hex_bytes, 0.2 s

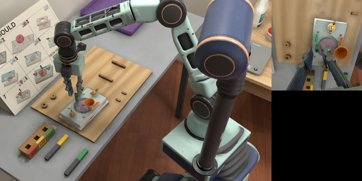R -223 1016 888, 0 100 0, 98 0 -21, 25. Base. Camera 1124, 1 75 66, 100 -1 0

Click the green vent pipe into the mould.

80480C692800800800A45800800800
